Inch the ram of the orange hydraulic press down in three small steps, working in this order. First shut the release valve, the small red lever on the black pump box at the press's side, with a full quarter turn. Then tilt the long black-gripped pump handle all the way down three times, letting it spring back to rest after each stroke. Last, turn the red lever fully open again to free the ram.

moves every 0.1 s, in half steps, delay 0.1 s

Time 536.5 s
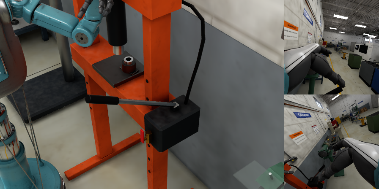C541 R365649500587536535537499407096t515488623i521606624m504606625e277685472 L454660535465548419427541555096t515512623i521394624m504394625e436718598

hold
L501510499502498496500t500497501i500502501m500501500
L504524499505494490500t500493502i500504501m500503500
L509552495511488479500t500499500i500501500m500501500
L513584491517482465500t500491502i500506501m500505500
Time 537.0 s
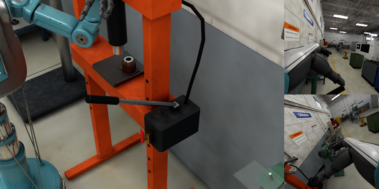C541 R365649500587536535537499407096t515488623i521606624m504606625e277685472 L456666535473553420428545553096t515507624i521398625m504396625e435722600

L517606489520478457500t500499500i500502500m500503500
L519614488522476453500t500496501i500504501m500501500
L517616486523476454500t500492501i500506501m500502500
L516612488521476455500t499500500i500501500m500501500
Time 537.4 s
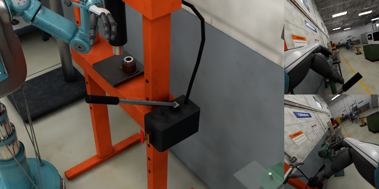C541 R365649500587536535537499407096t515488623i521606624m504606625e277685472 L461691533508569428437559550088t515503625i521402626m504398625e428737610

L513592491518480464500t500494501i500505501m500504500
L509562492512486475500t500503499i500499499
L504534496506494486500t500498500i500501500m500502500
L501514499503498494500t500489501i500507501m500505501
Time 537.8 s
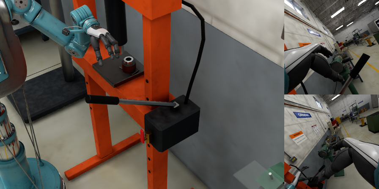C541 R365649500587536535537499407096t515488623i521606624m504606625e277685472 L464705531529571436444567549083t515501625i521405626m504402625e422745616

Lt500501500i500500499m500501500
Lt500494500i500505500m500504500
Lt500508498i500495499m500499500
R500506500 L501504499t500500499i500500501m500502500
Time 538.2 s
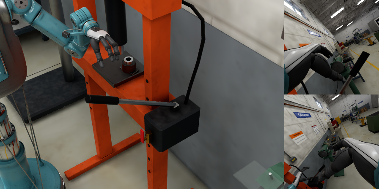C541 R365649500587536535537499407096t515488623i521606624m504606625e277685472 L464706531530571437445567549075t515496626i521408626m504405626e422745616

R501520499e490510498 L501518499t500506499i500496500m500499500e501518499
R501536499e485522495 L501538499i500498499e506534503
R500548497e486534494 L501550499e505544509
R501552499e489540494 L501552499e504544510
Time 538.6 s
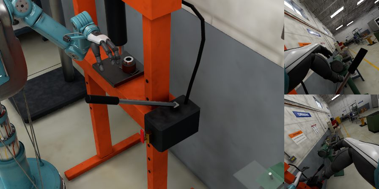C541 R365656499587536535537500407096t515488623i521606624m504606625e275690471 L464713531530572437444567550082t515502625i521405625m504404626e422752617

R500548500e493540496 L500548500i500499500e504542507
R500544500e497536494 L499544501e505540506
R500540500e497534494 L499540501e508538506
R499532501e502528496 L500532500e513534502
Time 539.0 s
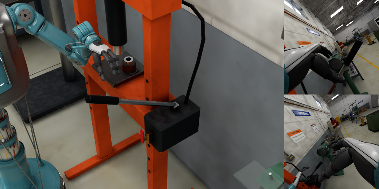C541 R365666499587536535537499407096t515488623i521606624m504606625e274698470 L464723531530571437445567549083t515502625i521403625m504404626e423761618

R499516501e503516497 L499516501e514520501
R499502501e500502500 Le510504502
L499498501
hold
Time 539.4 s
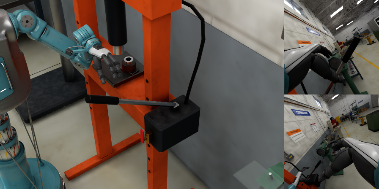C541 R365668500587536535537499407096t515488623i521606624m504606625e274700470 L464724531530571437445567549083t515502625i521403625m504404626e425763619

hold
L497516500507494499500i500501500m500501500
L493532501514488498500t500496500i500505500m500505500
L486560502527480494500i500505500
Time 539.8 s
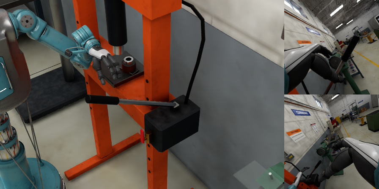C541 R365668500587536535537499407096t515488623i521606624m504606625e274700470 L463728532533574442443565550081t515501625i521405625m504406626e424764619

L482586501539474489500t500494500i500507500m500506500
L490606495546472485500t500492500i500505500m500505500
L502616487549472482500t500495500i500505500m500505500
L515618478550476478500i500505500m500505500
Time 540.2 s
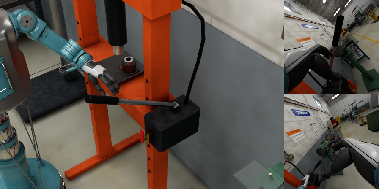C541 R365668500587536535537499407096t515488623i521606624m504606625e274700470 L462750532550583475438554557066t515493625i521412625m504412626e421767616

L528618471548482475500t500498500i500505500m500505500
L539616469546486471500t500497500i500504500
L545610469544490468500
L542592475534496469500t500497500
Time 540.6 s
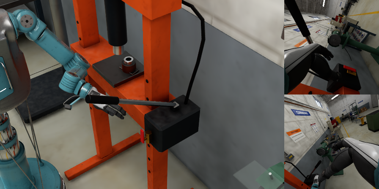C541 R365668500587536535537499407096t515488623i521606624m504606625e274700470 L470774527568573510442545568059t515491625i521417625m504417626e417770609

L536572483525500474500t500497500i500504500m500502500
L527544494515500481500t500500499i500501500m500501500
L517522498507500490500t500498500i500502500m500501500
L507508499t500500499i500498500m500499500e506494500
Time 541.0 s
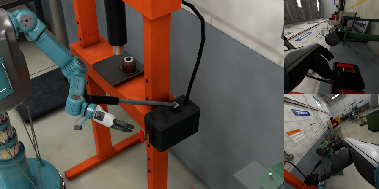C541 R365668500587536535537499407096t515488623i521606624m504606625e274700470 L476784525577560519448544573055t515489624i521419625m504418626e416771606

Lt499500500
Lt500501500
hold
L503502500
L513508502
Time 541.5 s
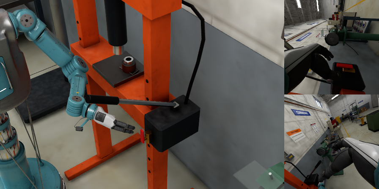C541 R365668500587536535537499407096t515488623i521606624m504606625e274700470 L477785525577561519448544573057t515489624i521418625m504417626e417770606

L525516504
L541526506499500499500
L554534508
L551534510
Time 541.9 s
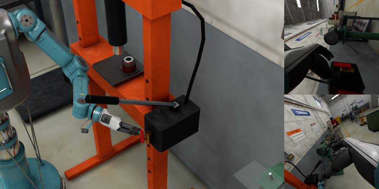C541 R365668500587536535537499407096t515488623i521606624m504606625e274700470 L485790526578560519448544573057t515489624i521418625m504417626e418769606

L538530514
L515520522497500497500
L493510528490500493500
L480508532481500485500
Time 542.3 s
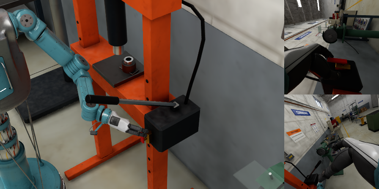C541 R365668499587536535537499407096t515488623i521606624m504606625e274700470 L489794530579559517449548571058t515489624i521416625m504417626e418770610

L476514536472500479500
L472520537467500476500i498508500
L472526537466500475500i498511500m500501499e473518530
L475534532467500476500i497514500e477516513
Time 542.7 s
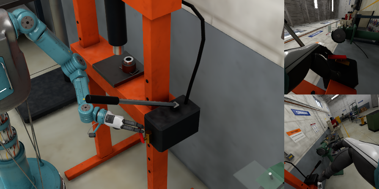C541 R365668499587536535537500407096t515488623i521606624m504606625e274700470 L485798536588548505458570558062t515489624i523407625m504417625e412774617

L479540525467500476500t500499500i497517500e477516496
L481542521470500479500i497519500
L484542515475500482500i498521499
L488540508485500490500i498523499m500500501
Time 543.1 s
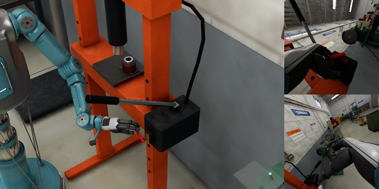C541 R365668499587536535537500407096t515488623i521606624m504606625e274700470 L482804539594534496471586541061t515489624i521409625m504418625e408777614

L491538505i498523499
L494538503500500500500i499524498
L496536504i500524498
L497526503
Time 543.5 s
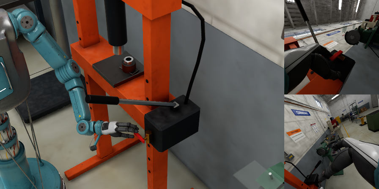C541 R365668500587536535537499407096t515488623i521606624m504606625e274700470 L482809539595531495474589538059t515489624i518412625m504418626e407777609

Li501525497
Li501527497
Li502528497
L497518503i502530496
L497504503i502531496
L497486503t500502500i502530496m500498500
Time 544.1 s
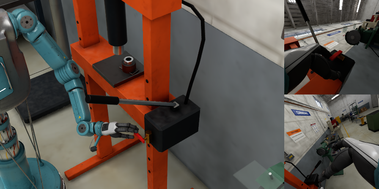C541 R365668500587536535537499407096t515488623i521606624m504606625e274700470 L482809539595530495474589538059t515489624i518412625m504418626e407777610

L486456499498494507500i502528496
R501500501 L473428498491490511500t500503500i502520496m500497500
L459400497485490514500t500503500i502506499m500497500
L450386500481490515500t500499500i501486503m500501500
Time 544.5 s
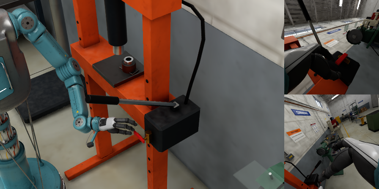C541 R365668500587536535537499407096t515488623i521606624m504606625e274700470 L478797539593536497467588533048t515491624i521440622m504416626e406778617

L456382503477494516500t500504500i500474504m500496500
L470380500474498516500t500499500i499481502m500502500e503498509
L478382485474504516500t500504500i499485501m500496500e512492489
L483382467475510518500t500499500i500496500m500500499e515492467
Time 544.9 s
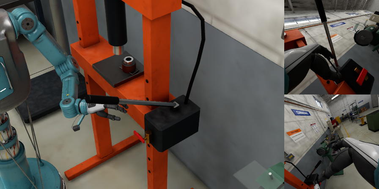C541 R365668500587536535537499407096t515488623i521606624m504606625e274700470 L470772539588547493455588516062t515492624i521417625m504415626e406778618

L482386454475516518500t500506500i500493500m500494500e517492454
L478390447475522520500t500502500i500497500m500498500e520488446
L476392445475526523500t500508500i500492500m500493500e523482440
L474394442475532523500t500507500i500493500m500493500e525476436
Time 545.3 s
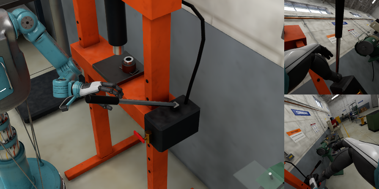C541 R365668500587536535537499407096t515488623i521606624m504606625e274700470 L465748528578557472443582508071t515496624i521410626m504410625e410775607

L474400440475536526500e528468436
L478410436476540527500e531462439
L489438439481536523500
L502474443487528518500
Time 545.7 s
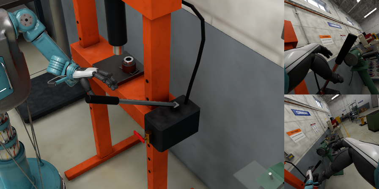C541 R365668500587536535537499407096t515488623i521606624m504606625e274700470 L459728514555562444431571511084t515503624i521404626m504404625e416768594

L519514444493516510500
L532542446
L528546457
L519534471
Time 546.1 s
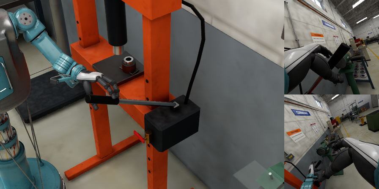C541 R365668500587536535537499407096t515488623i521606624m504606625e274700470 L463732502545563437428567515084t515503624i521404626m504404625e415767590

L509516486
hold
hold
L494514497501500499500
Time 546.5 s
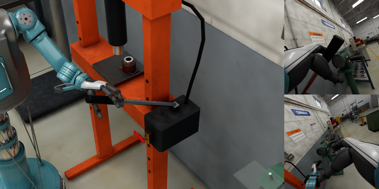C541 R365668500587536535537499407096t515488623i521606624m504606625e274700470 L465735499545562436428568515084t515503624i521404626m504404625e414767590

L489532491503500497500
L479556487507502493500
L471576481510502490500e474524516
L466600475515502486500i500503500e465530519
